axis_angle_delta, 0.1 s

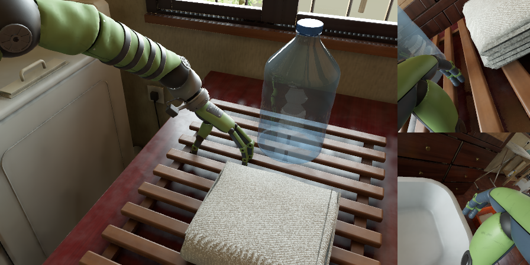R 634 95 939, 0 0 -100, 100 0 0, 118, tips 15 -28 141, 23 110 144, 6 110 144. L -28 956 782, 3 3 -100, -62 -78 -4, 118, tips 15 27 141, 23 -110 144, 7 -109 144. Camera 584 670 1372, -75 28 -60, 37 93 -2

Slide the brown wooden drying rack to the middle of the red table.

right position: 0.0 0.1 0.0; rotation: 0.63 -0.78 0.03 0.1
left position: 0.2 0.1 2.0; rotation: -0.02 0.01 -1.00 5.0; thumb: 0.5 0.0 0.0; index: 0.0 0.0 0.0; middle: -0.9 -0.5 -0.1
